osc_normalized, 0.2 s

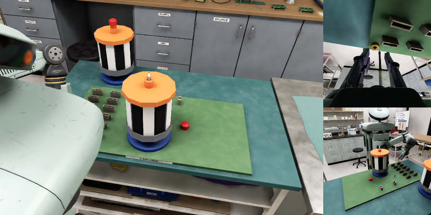R 444 142 71, -43 -17 -89, 36 -93 1, 40. Base. Camera -50 -342 693, 73 19 -65, 28 -96 3

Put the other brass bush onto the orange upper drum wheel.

[-0.039, 0.026, -0.029, -0.020, 0.050, 0.000, 0.34, 0.000, 0.000, 0.000]
